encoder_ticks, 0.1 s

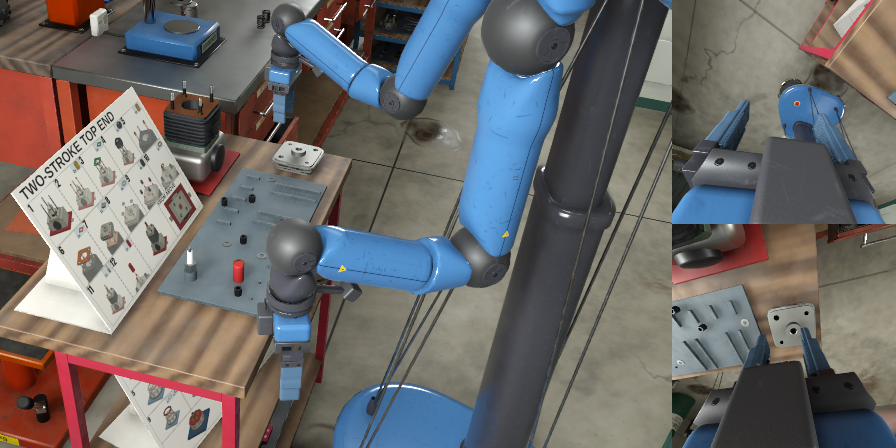R joints 35 13 96 0 -109 -21, 434 -461 937, 0 0 -100, -23 -97 0, 46. L joints 26 -7 120 0 -113 -16, 348 347 940, 0 0 -100, 17 -99 0, 94. Torso joints 775. Base. Camera 309 1145 1775, -1 -81 -58, -100 -4 8
2443,2194,3141,2049,811,1805,46,2346,1966,3414,2047,763,1862,94,775,0,0,2048

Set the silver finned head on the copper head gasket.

2475,2147,3126,2048,871,1779,46,2345,1966,3413,2047,763,1863,94,775,0,0,2048
